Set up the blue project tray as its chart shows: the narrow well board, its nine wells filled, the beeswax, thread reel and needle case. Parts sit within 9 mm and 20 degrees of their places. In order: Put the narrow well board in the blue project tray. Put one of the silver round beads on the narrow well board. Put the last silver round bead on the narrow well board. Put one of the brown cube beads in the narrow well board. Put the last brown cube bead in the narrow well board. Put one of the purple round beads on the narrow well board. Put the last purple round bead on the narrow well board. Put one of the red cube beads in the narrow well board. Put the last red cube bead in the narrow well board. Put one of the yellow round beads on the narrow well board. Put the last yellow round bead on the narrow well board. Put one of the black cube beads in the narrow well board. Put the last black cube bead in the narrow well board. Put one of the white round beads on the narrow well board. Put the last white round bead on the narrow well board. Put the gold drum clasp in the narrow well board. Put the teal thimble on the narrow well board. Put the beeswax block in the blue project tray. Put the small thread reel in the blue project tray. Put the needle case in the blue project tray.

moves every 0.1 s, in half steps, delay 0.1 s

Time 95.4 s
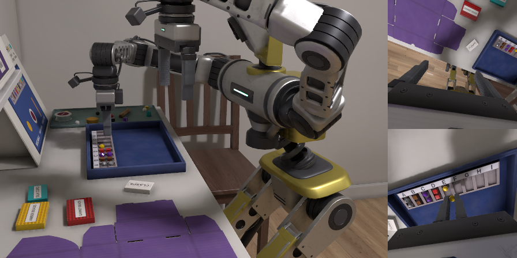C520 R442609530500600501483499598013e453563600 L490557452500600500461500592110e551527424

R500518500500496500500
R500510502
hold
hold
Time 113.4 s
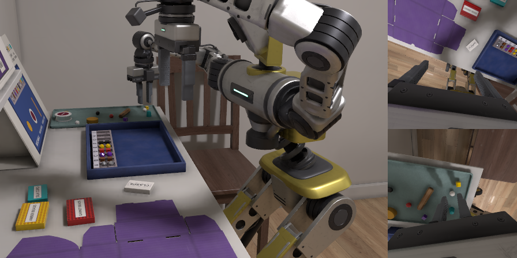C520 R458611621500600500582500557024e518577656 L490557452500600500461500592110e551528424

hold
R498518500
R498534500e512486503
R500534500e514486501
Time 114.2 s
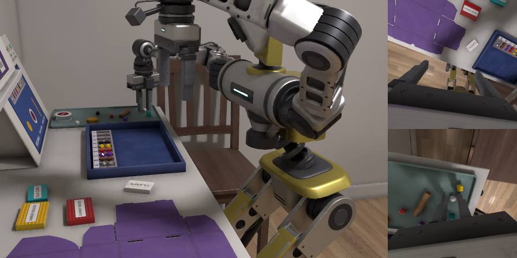C520 R458617621500600500582500557024e520574656 L490557452500600500461500592110e551528424

R500500500500500500476
hold
hold
hold
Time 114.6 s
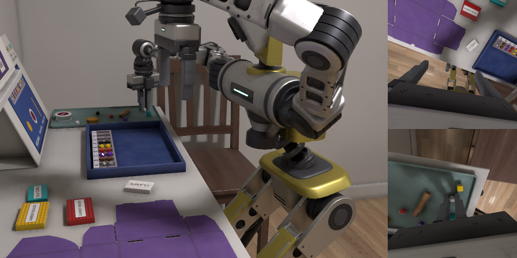C520 R458617621500600500582500557013e520574656 L490557452500600500462500592110e551527424

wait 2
R500480500
R499458496500498500500
R491446474500488500500
R484450450500476500500
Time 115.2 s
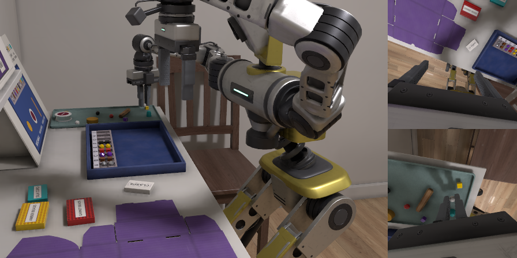C520 R458612620500600500581500558013e519574656 L490557452500600500462500592110e551527424

R479468428500468500500
R475488417500464500500
R474498412500464500500
R472500412498464500500
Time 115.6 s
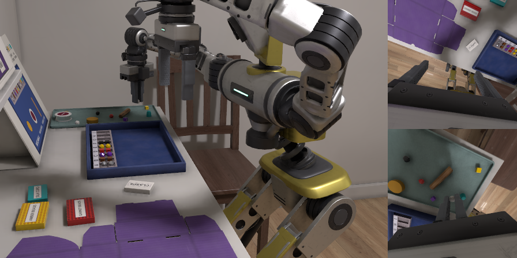C520 R453606605500600501565500576013e504573654 L490557452500600500462500592110e551527424

R472500412498464500500
R472500412500464500500
R474500412500464500500
R474500412500464500500
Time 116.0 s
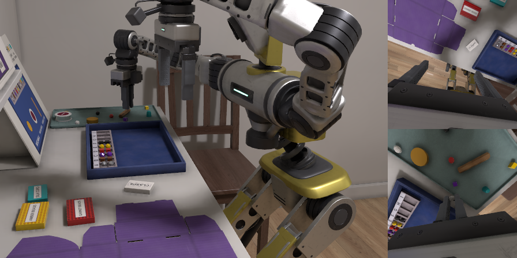C520 R447606586500600501542499591013e485573646 L490557452500600500462500592110e551527424

R474500412500464502500e429494439
R472500412498464502500e436492437
R472500412498464500500
R472502412500464500500
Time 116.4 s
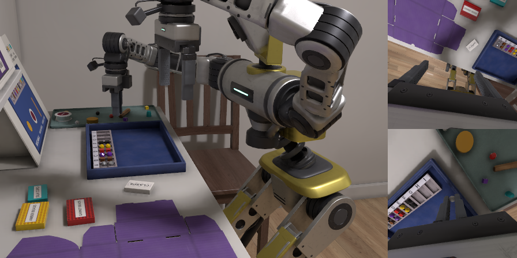C520 R442606567500600500517500599013e469572632 L490557452500600500461500592110e551527424

R475502410500464502500
R476504413498464502500e459484427
R476514423498466500500e469484438
R480522440500472500500e477492448
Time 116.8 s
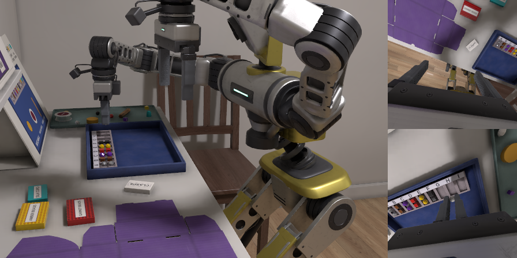C520 R436607548500600500490500600013e458571616 L490557452500600500462500592110e551528424

R489528465500482502500
R496526489500490502500
R500518500
R500510502
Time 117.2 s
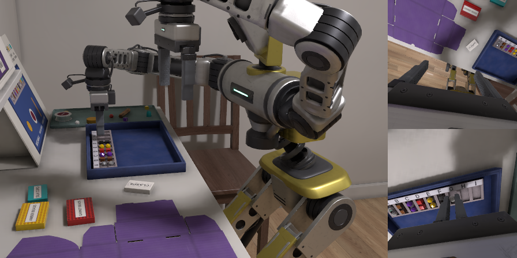C520 R434612542500600500478500598013e455571609 L490557452500600500462500592110e551528424

hold
hold
hold
R500506500
R500514500
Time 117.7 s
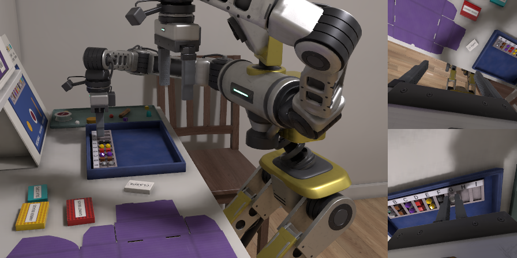C520 R434613542500600500478500598013e455572610 L490557452500600500462500592110e551528424

R500516500
R500512500500500500510
R500506500500500500506
hold
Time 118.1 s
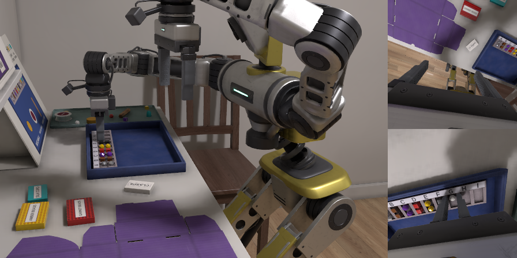C520 R434616542500600500478500598021e455573610 L490557452500600500462500592110e551528424

hold
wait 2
R500482500
R500466502500502500505
R496460507500514500500
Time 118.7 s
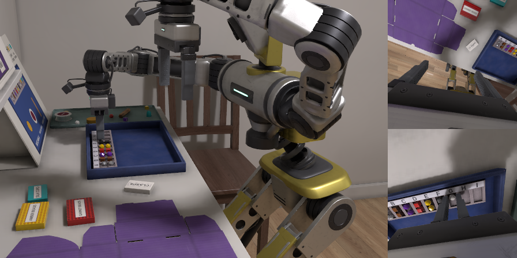C520 R434613542500600500478500598019e455573610 L490557452500600500462500592110e551528424

R491466514500526500500
R485474523500534500500
R481484531500536500500
R476490534500538500500
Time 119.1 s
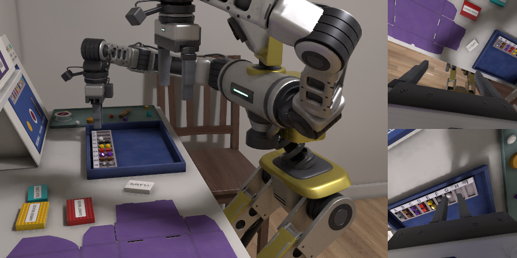C520 R432607546500600500498500600024e456570611 L490557452500600500462500592110e551528424

R476494536500538500500
R476498536500538500500
R476500536500538500500
R476500534500538500500
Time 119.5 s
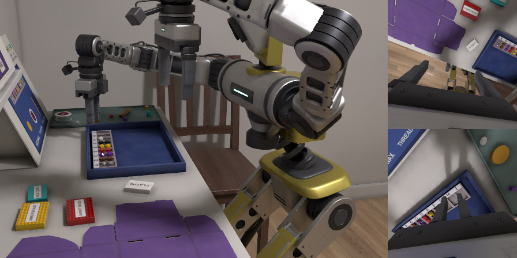C520 R427606553500600500526500597024e458570615 L490557452500600500462500592110e551528424

R476500536500538500500
R478500536500538500500
R478502536500538500500
R476500534500538502500
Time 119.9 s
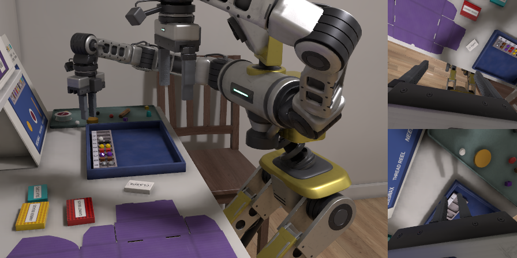C520 R422606561500600500552500585024e459570619 L490557452500600500462500592110e551528424

R476500534500538500500
R476500534500538500500
R476500536500538500500
R476500536502538500500
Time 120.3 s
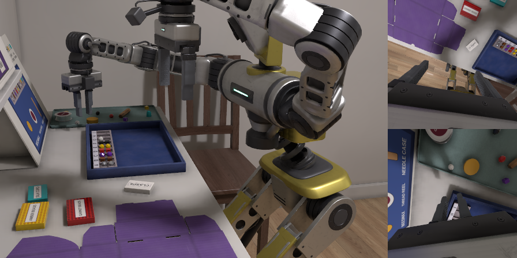C520 R417606568500600500574500567024e461570621 L490557452500600500462500592110e551528424

R476500536502536500500
R478502534500536500500
R478502536500538502500
R476506534500536502500
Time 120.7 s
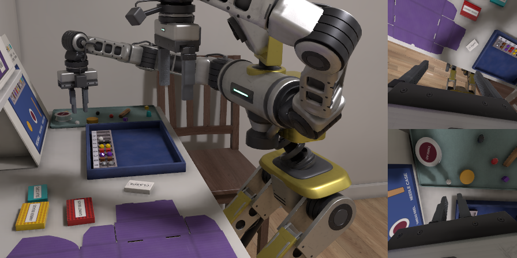C520 R412606576500600500590500545024e462571623 L490557452500600500462500592110e551528424

R479510532500530500500
R485518521500520500500e503498505
R494522511500510500500
R498516502
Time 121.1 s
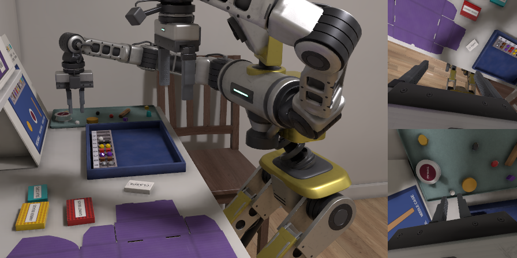C520 R408609581500600500596500526024e463571625 L490557452500600500462500592110e551528424

R500510500
hold
hold
hold
R500518500
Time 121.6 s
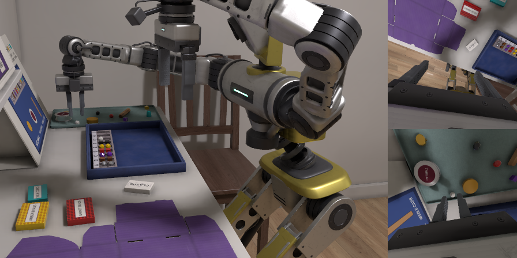C520 R408611582500600500597500526024e463571625 L490557452500600500462500592110e551528424

R500534500
R500534500
R500522500
hold
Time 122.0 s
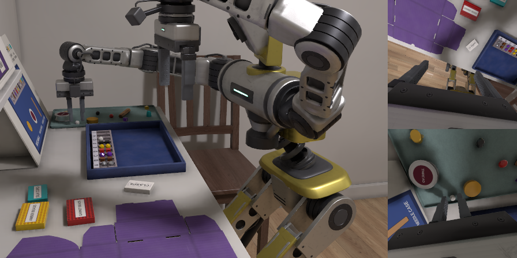C520 R408616582500600500597500526024e464573626 L490557452500600500462500592110e551528424

R500504500
hold
R500500500500500500476
R500500500
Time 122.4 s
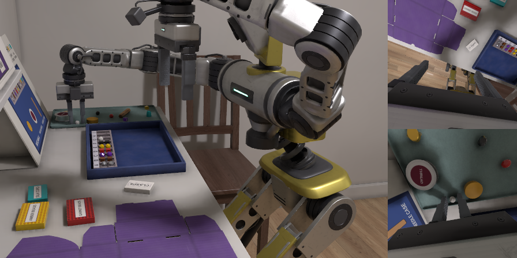C520 R408617582500600500597500526024e464573626 L490557452500600500462500592110e551528424

hold
hold
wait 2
R500482500
R500464500500498500500
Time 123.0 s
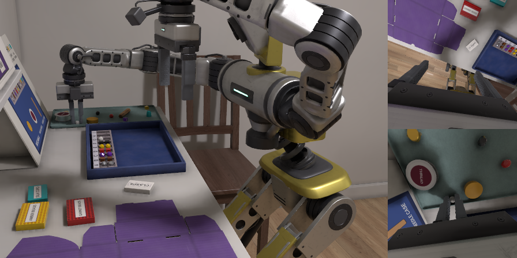C520 R408617582500600500597500526013e464573626 L490557452500600500462500592110e551528424

R503454495500488500500
R511460488500476500500
R517470477500466500500
R523480470500462500500
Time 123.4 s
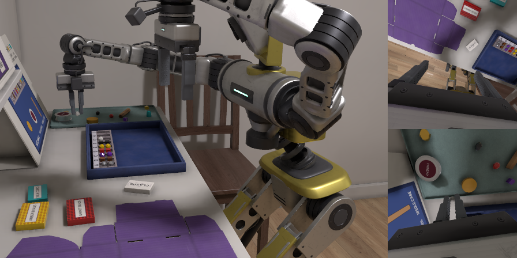C520 R409609580500600500593500537013e463571625 L490557452500600500462500592110e551528424

R526488467500462500500
R526494465500462500500
R529498463500462498500
R529500463500462498500
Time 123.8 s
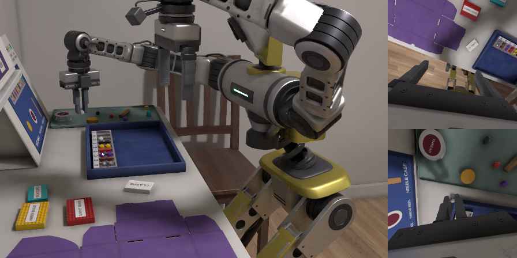C520 R415606573500600500578500562013e463570624 L490557452500600500462500592110e551528424

R529500463500462500500
R529500463500462500500
R529500463500462500500
R528500465500462500500
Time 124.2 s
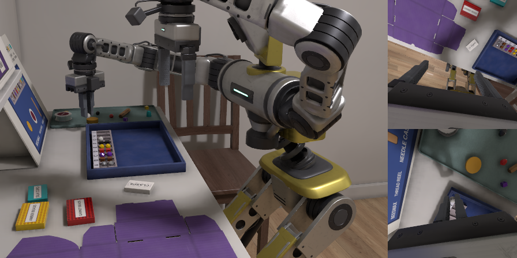C520 R421606565500600500558500582013e461570622 L490557452500600500462500592110e551528424

R528500465500462500500
R529500463498462500500e493490486
R527500463498464498500e491492484
R526498465500464500500
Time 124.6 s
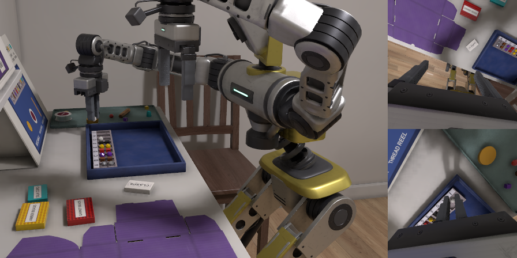C520 R427606557500600500533500595013e460570619 L490557452500600500461500592110e551528424

R528500465500462500500
R528502465500462500500
R529504463500462500500
R529506463500462500500
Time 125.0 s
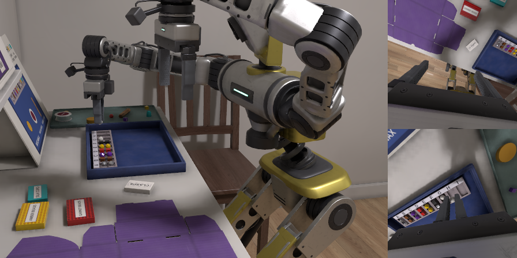C520 R433606549500600500505500600013e458570615 L490557452500600500462500592110e551527424

R526514467500464500500
R520520474500470500500
R512526484500480500500
R505526495500490500500
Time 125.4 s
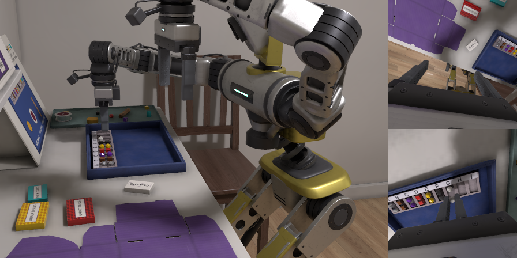C520 R438609543500600500481500598013e456571611 L490557452500600500462500592110e551527424

R500518500
R498510502
hold
hold
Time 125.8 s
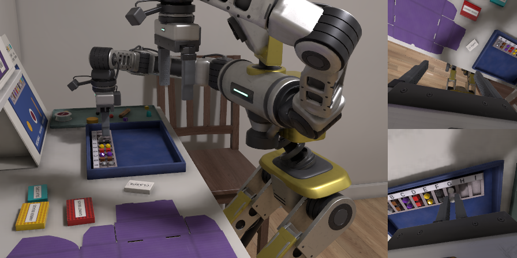C520 R438613543500600500478500598013e456572611 L490557452500600500462500592110e551527424

hold
R500506500
R500514500
R500516500
R500510500500498500510
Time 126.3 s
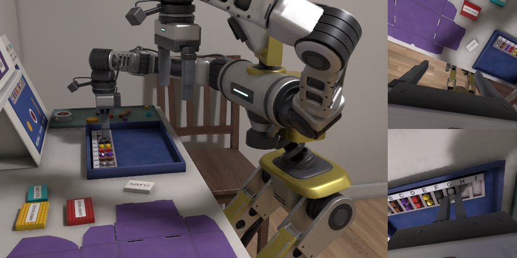C520 R438614543500600500478500598013e456573611 L490557452500600500462500592110e551527424

R500506500500498500506
hold
hold
hold
